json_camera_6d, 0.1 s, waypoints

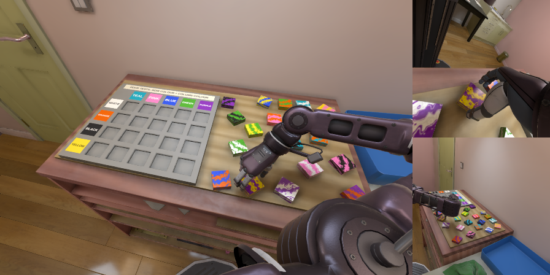R 127 118 501, 1 65 76, -89 35 -30, 60, tips 13 3 105, 20 76 106, 5 76 105, -8 34 56, -18 33 50. Base. Head -31 50. Camera 1383, 0 -65 -76
{"arm": {"position": [0.127, 0.118, 0.501], "rotation": [0.460, 0.673, -0.579, -0.888, 0.353, -0.295], "gripper": 0.060, "thumb": [0.013, 0.003, 0.105], "index": [0.020, 0.076, 0.106], "middle": [0.005, 0.076, 0.105], "ring": [-0.008, 0.034, 0.056], "little": [-0.018, 0.033, 0.050]}, "base": [0.000, 0.000, 0.000], "head": [-0.545, 0.864]}

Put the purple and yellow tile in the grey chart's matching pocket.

{"arm": {"position": [0.127, 0.127, 0.512], "rotation": [0.460, 0.674, -0.578, -0.888, 0.353, -0.295], "gripper": 0.060, "thumb": [0.013, 0.003, 0.105], "index": [0.020, 0.076, 0.106], "middle": [0.005, 0.076, 0.105], "ring": [-0.008, 0.034, 0.056], "little": [-0.018, 0.033, 0.051]}, "base": [0.000, 0.000, 0.000], "head": [-0.528, 0.861]}
